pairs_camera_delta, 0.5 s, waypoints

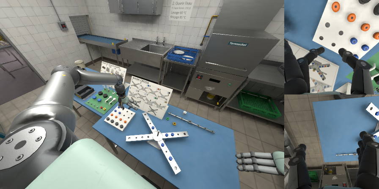R 452 291 345, 0 73 69, -86 -34 37, 126, tips 0 -75 145, 23 74 147, 0 74 147, -23 74 147. L -146 123 865, 9 73 68, -99 1 12, 34, tips 0 26 145, 23 -101 131, 0 -25 147, -23 -102 129. Base. Head 30 43. Camera 785, 0 -73 -69

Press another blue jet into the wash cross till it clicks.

R: position x=+0 y=+0 z=+0 thumb thumb_x=+0 thumb_y=+0 thumb_z=+0 index index_x=+0 index_y=+0 index_z=+0 middle middle_x=+0 middle_y=+0 middle_z=+0 ring ring_x=+0 ring_y=+0 ring_z=+0 | L: position x=-85 y=-33 z=+58 rotation rx=+0.4 ry=-0.1 rz=+0.0 thumb thumb_x=+0 thumb_y=+0 thumb_z=+0 index index_x=+0 index_y=-2 index_z=-2 middle middle_x=+0 middle_y=+1 middle_z=+0 ring ring_x=+0 ring_y=+1 ring_z=+1 | base forward=+0 left=+0 turn_left=+0.0
